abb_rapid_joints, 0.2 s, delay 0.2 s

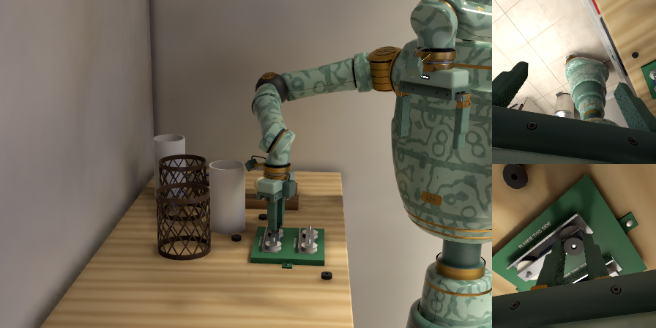R joints 78 51 -94 106 -132 92 -80, 430 -248 948, 0 0 -100, -94 -34 0, 24. L joints 127 36 -107 75 157 -123 80, 517 253 1279, 0 0 -100, 0 -100 0, 110. Torso joints 411. Base. Camera 1572 1026 1593, -61 -74 -28, -77 63 0
T_ROB_R: MoveAbsJ [77.8,51.0,-94.2,105.9,-132.1,92.0,-80.2], vmax, fine, tool0;
T_ROB_R: g_MoveTo 24.0;
T_ROB_L: MoveAbsJ [126.6,36.0,-107.3,75.2,157.4,-123.4,80.2], vmax, fine, tool0;
T_ROB_L: g_MoveTo 110.0;
Set_torso [411.4];
Set_base [0.0,0.0,0.0];

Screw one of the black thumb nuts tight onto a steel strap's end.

T_ROB_R: MoveAbsJ [70.5,50.9,-85.0,105.8,-138.0,97.8,-27.2], vmax, fine, tool0;
T_ROB_R: g_MoveTo 18.0;
Set_base [0.0,-0.1,0.0];
